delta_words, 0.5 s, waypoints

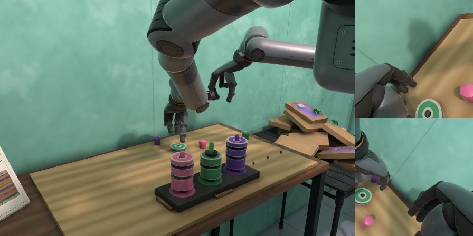R 154 256 1035, 0 100 1, -75 -1 67, 38, tips 17 20 123, 26 74 125, 6 74 124, -13 40 67. L 2 377 995, -1 100 0, 31 0 -95, 84, tips 17 1 124, 28 -99 125, 6 -100 125, -13 -40 66. Camera 447, 0 31 95, 100 0 0

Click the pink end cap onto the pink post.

R right 0 close 1t500500500i500500500m500500500r500500500 L right 3 down 34 away 5 tipaway 0 close 24t500489500i499514500m500514500r500500500
